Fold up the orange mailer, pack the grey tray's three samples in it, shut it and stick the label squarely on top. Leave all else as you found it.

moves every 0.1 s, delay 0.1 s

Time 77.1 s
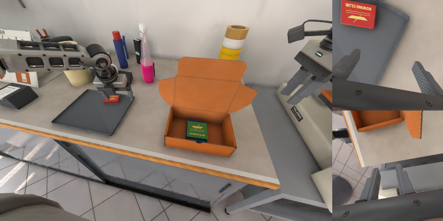C546 R583557318492600501518500598029e618514253 L443596366499597524600500502098e397523302 E514546

L466510534500496500500
L465511529501497500500
L467511523501497500500
L479507513
hold
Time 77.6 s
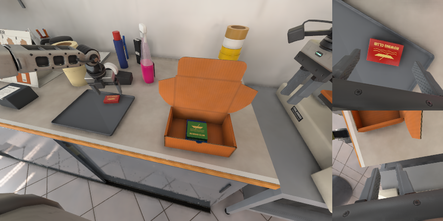C546 R583557318492600501518500598029e618514253 L426601380499597524600500507098e399527304 E514546

hold
hold
L500515499
L500529499e505508504
L500528499e506507505
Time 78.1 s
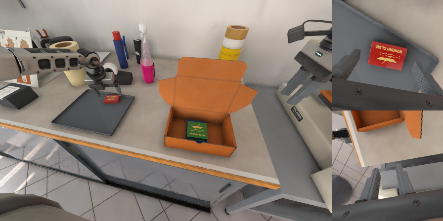C546 R583557318492600501518500598029e618514253 L426608380498597524600500507098e400529305 E514546

L501518500
L500509500
hold
L500500500
L500500500500500500471
